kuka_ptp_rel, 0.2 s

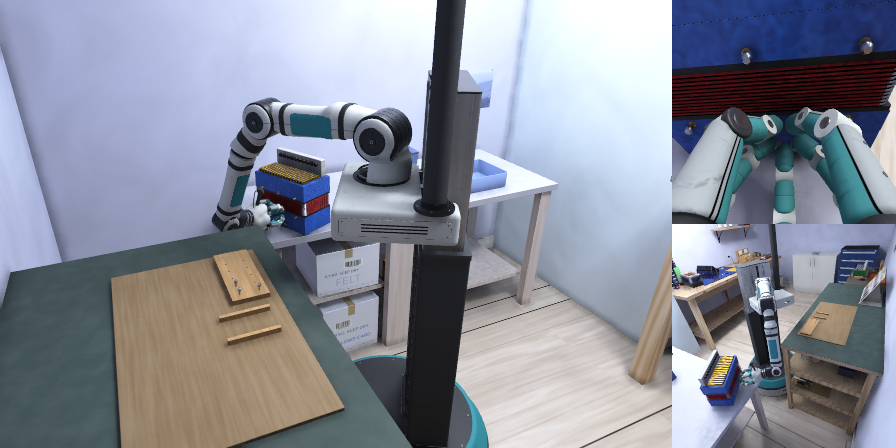R joints 23 84 74 -78 79 -53, 441 -425 734, -48 -83 -26, -32 45 -84, 17, tips 0 -16 146, 15 -5 147, 10 14 147, -9 13 147, -15 -5 146. Torso joints 693. Base. Camera 38 1203 1510, 10 -89 -44, -99 -11 -1

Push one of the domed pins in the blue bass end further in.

PTP_REL {A1 0.69, A2 2.00, A3 -6.21, A4 0.68, A5 0.15, A6 -4.62}
GRIP(16.2)
